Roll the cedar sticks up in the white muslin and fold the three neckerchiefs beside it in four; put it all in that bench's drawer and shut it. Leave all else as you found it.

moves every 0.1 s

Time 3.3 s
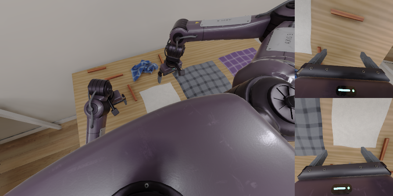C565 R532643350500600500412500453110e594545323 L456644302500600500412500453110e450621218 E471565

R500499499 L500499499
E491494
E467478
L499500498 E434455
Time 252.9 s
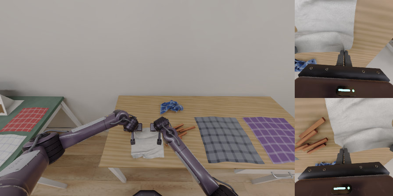C545 R519679348500593537400500501002e564626248 L479679349500593538400500501002e413598285 E500545

R501504501498500500500 L500503501498500500500
R501508503496500500500 L500508503496500500500
R500514506494500500500 L501514506493500500500e516499510
R500517507492500500500 L501518507492500500500e522499512
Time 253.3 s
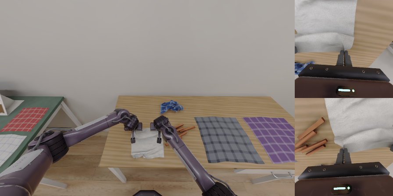C545 R519682350500594533400500501002e560626252 L479682350500594533400500501002e416598287 E500545

R500515506493500500500 L500515506493500500500
R500509503495500500500 L500509503495500500500
R500503500 L500503500
hold
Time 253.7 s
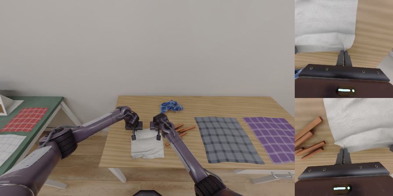C545 R519688352500597524400500501002e555624255 L479688352500597524400500501002e422598289 E500545

R501499498
hold
hold
hold
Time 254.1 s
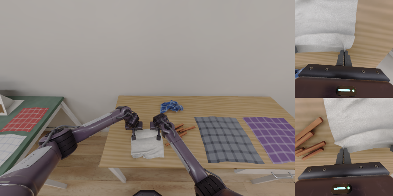C545 R519688352500597524400500501002e555624256 L479688352500597524400500501002e422598289 E500545

B503500500
B510500500
B520500500
B530500499
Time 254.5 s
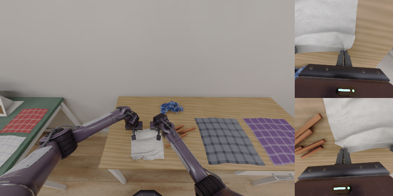C545 R519688353500597524400500501002e555624259 L479688353500597525400500501002e422598293 E500545

B537500499
B540500499
B539499499
B535499499
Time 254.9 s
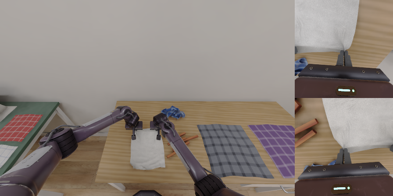C546 R519688352500597524400500501002e555624255 L479688352500597524400500501002e422598288 E500545

B529500499
B520500499
B509500500
hold
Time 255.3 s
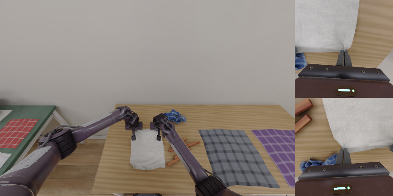C546 R519688351500597524400500501002e556624253 L479688351500597524400500501002e422598287 E500545

hold
hold
hold
hold
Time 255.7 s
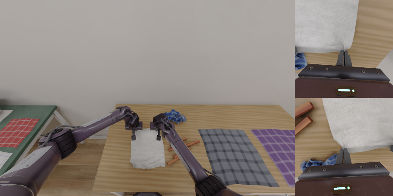C545 R519688352500597524400500501002e555624257 L479688353500597525400500501002e422598290 E500545

hold
hold
hold
hold
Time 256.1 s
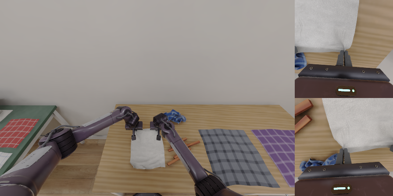C545 R519688352500597524400500501002e555624255 L479688352500597524400500501002e422598289 E500545

hold
hold
hold
R500502500498500500500 L500502500498500500500
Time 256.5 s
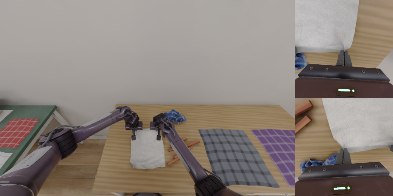C545 R519688352500597524400500501002e555624256 L479688352500597524400500501002e422598289 E500545

R500506501496500500500 L500506501496500500500
R501509502495500500500 L501509501495500500500
R500511503494500500500 L501511501494500500500
R500511502494500500500 L501511501493500500500
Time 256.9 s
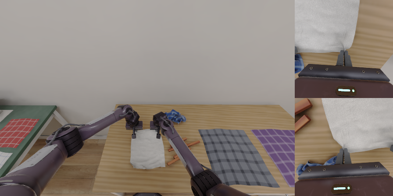C545 R519692353500599516400500501002e552622261 L479692353500599517400500501002e428598291 E500545

R500510501494500500500 L500510501494499500500
R501510501494500500500 L500510500494499500500
R501510500495500500500 L500510499495500500500
R500510499495500500500 L501509500495500500500
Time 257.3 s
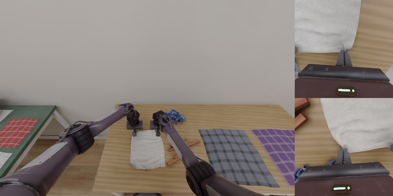C545 R519697354500600507400500500002e548619267 L479697354500600507400500500002e438597293 E500545

R500509499495500500500 L500509500495500500500
R500507500496500500500 L500507500496500500500
R501506500497500500500 L500505498497500500500
R501503499 L500502496
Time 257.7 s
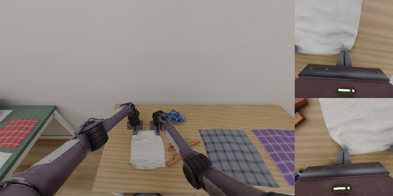C545 R519701354500600501400500500002e546615272 L479702355500600500400500500002e452594295 E500545

R500500498
R500499497500500500500
R500498498
L499498496
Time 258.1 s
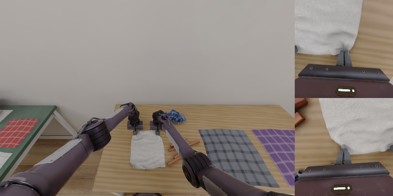C545 R519702354500600500400500500002e546615273 L479702355500600500400500500002e453594295 E500545

R500499499
R501499499500500500510 L499498497500500500510
R502499499500500500506 L497497497500500500506
R504499498500500500515 L496497497500500500515
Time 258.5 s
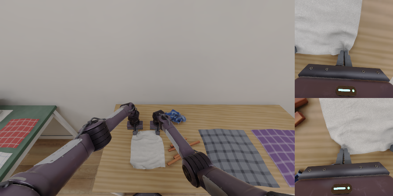C545 R519702354500600500400500500002e546615273 L479702355500600500400500500007e453594295 E500545

R505499498 L494498496
R506499498500500500517 L495497496500500500516
R506499499 L494497496
R505499499500500500528 L494498497501500500528
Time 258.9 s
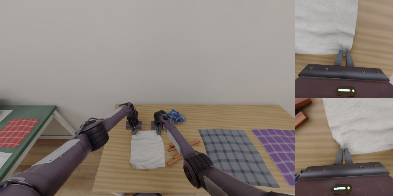C545 R521702354500600500400500500007e547616272 L477702355500600500400500500011e450594295 E500545

R504498498 L495498497
R503498498
L499498497
hold
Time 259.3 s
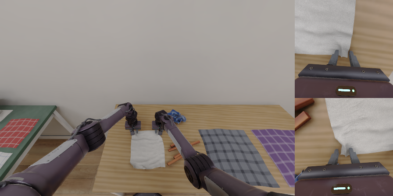C545 R523702354500600500400500500034e548616272 L476702355500600500400500500034e448595295 E500545

hold
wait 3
R500499498
hold
R500498497
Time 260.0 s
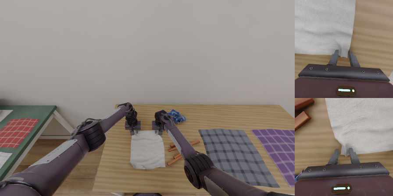C545 R523702354500600500400500500034e547616272 L475702355500600500400500500034e448595295 E500545

hold
hold
hold
R501493498 L499492496
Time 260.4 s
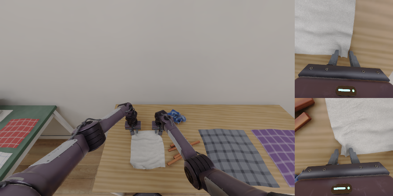C545 R523701354500600500400500500034e548616271 L475702355500600500400500500034e448595295 E500545

R502486497 L499485495
R505479494500496500500 L496478492500502500500
R509475492500492500500 L495474491499504500500
R515481492500487500500 L494481491499506500500
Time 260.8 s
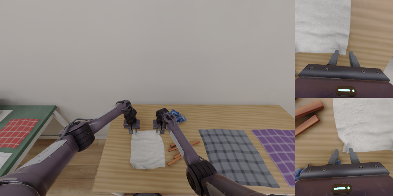C545 R524694352500600500400500496034e550619266 L474695353500600500400500503034e436595295 E500545

R519491493500484500500 L495491492500508500500
R520495494500483500500 L494496493500509500500
R520495494500482500500 L493495494500510500500
R519495494500482500500 L493495493500510500500
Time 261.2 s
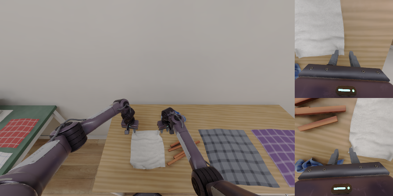C545 R532690350500600501404500472034e554621263 L472691351500600500401500515034e429594294 E500545

R519495493500483500500 L493495493500509500500
R519495493500483500500 L494495493500509500500
R519495494500482500500 L494495493500509500503
R520495494499482500500 L493496494500509500500
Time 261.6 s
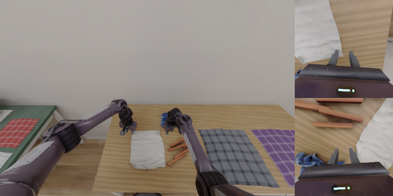C545 R542688347500600501417500444034e557623260 L468689348500600500405500531034e424594293 E500545

R520495494499483500500 L493496494500509500500
R519495494500483500500 L493495494500509500500
R519494494500483500500 L494495493500509500500
R519494494500482500500 L493495493500509500500
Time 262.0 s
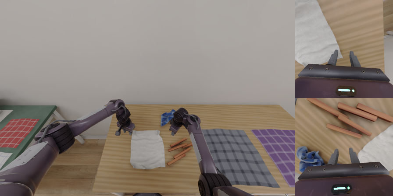C545 R550686345500600500435500424034e559623259 L465687346500600500410500544037e420593292 E500545

R518495493500482500500 L494496493500509500500
R519495494500483500500 L494496494500509500500
R519495494500483500500 L494495494500509500500
R519495494500483500500 L493495494500509500500
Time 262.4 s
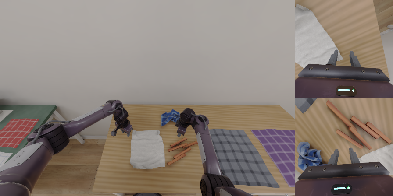C545 R558684343500600500455500411034e560623258 L463686344500600500416500555037e415592291 E500545

R519495493500483499500 L493495493500509500500
R519494494500482499500 L493495493500509500500
R519494494500482500500 L494496494500509500500
R519494494500483500500 L493496494500509500500
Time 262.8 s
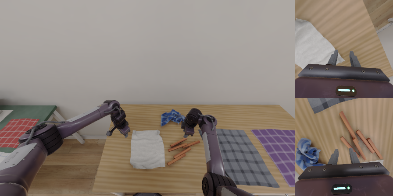C545 R567682340500600500485500401034e562623259 L459684341500600500426500567037e411591289 E500545

R519495494500483500500 L493495494500509500500
R519495494500483500500 L493495494500509500500
R519494494500483500500e500499503 L494496494500509500503
R518494494500482500500e499500501 L494496493500509500500
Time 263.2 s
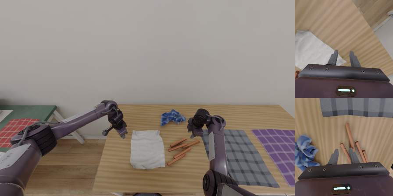C545 R576680338500600500512500401034e562623259 L456682339500600500437500577037e407589288 E500545

R517495493500483500500e501499502 L493495493500509500500
R518494494500484500500e502498503 L493495494500509500500
R516495495500485500500e502499502 L495496495500508500500
R512496496500489499500e503499502 L497497496500505500500
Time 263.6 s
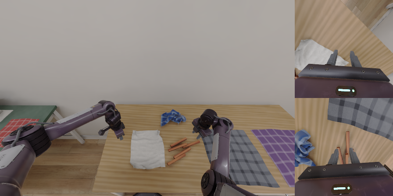C545 R584678336499600500536501407034e561623260 L454680337500600500448500585040e404588287 E500545

R507497497500494499500e503499501 L497498497500503500500
R503498498500497500500 L499499498500502500500
hold
L500499499
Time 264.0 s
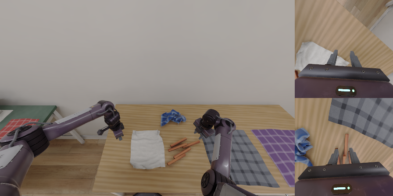C545 R586678335500600500542500409034e561623260 L453680336500600500450500587040e403588286 E500545

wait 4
L500499498
hold
hold
hold
R500498499
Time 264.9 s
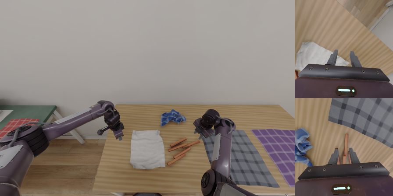C545 R586678335500600500542500409034e561623260 L453680336500600500450500587040e403588286 E500545

Re498502503 Le502504501
Re493506505 L499498499e501507501
Re490508507 Le500508502
R500498499e488510509 Le499508502
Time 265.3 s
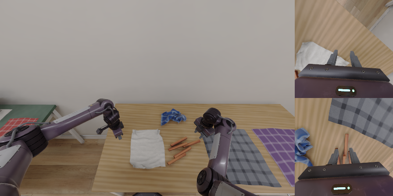C545 R586674335500600500542500409034e558622261 L453676336500600500450500587040e402586286 E500545

Re485511510 Le499510503
Re485513510 Le499512503
Re485513510 Le499513503
Re486514510 Le499513504
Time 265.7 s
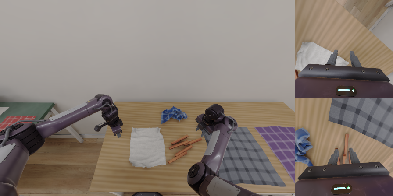C545 R586667335500600500542500409034e550620265 L453669336500600500450500587040e401584286 E500545

Re489515508 Le499511504
Re494517502 Le499506506
Re499520496 Le499502507
Re503521493 L501500498e499500507
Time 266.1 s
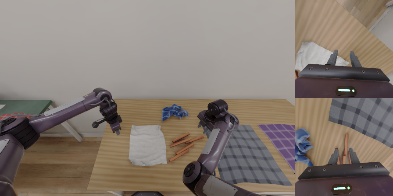C545 R586657335500600500542500409034e546618266 L453660336500600500450500587040e399578288 E500545

R500500498e505518493 Le499499506
Re506515495 Le500500505
hold
Re505506498 L500500499e502501503
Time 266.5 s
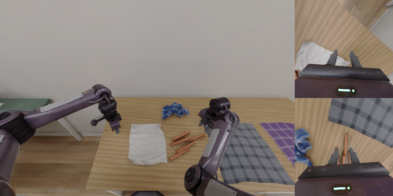C545 R586653335500600500542500409034e547621263 L453656336500600500450500587040e398574290 E500545

R500500500
hold
hold
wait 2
R499499500
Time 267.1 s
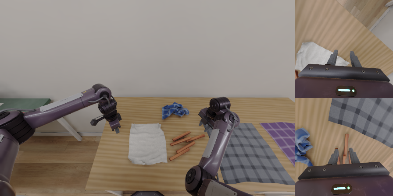C545 R586653336500600500542500409034e547621262 L453655336500600500450500587040e398573290 E500545

R498497504501499499500
R496494510503498498500
R493492514505497497500
R491490518506496496500
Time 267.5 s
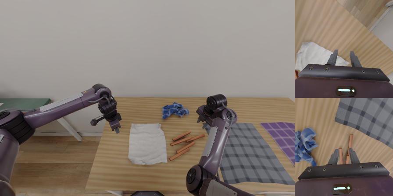C545 R583650341504600505546503411034e548621263 L453655336500600500450500587040e398573290 E500545

R488488522506495496500
R483486525507493495500
R479485527509492495500
R475485527510491495500
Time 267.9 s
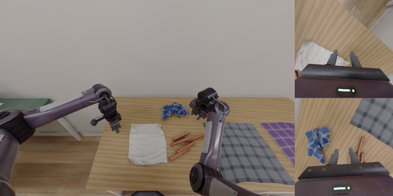C545 R575644353510598518555509417034e552620265 L453655336500600500450500587040e398573290 E500545

R471485527510490495500
R466485526510489495500
R461487524509487495500
R456491520509486495500e511494511
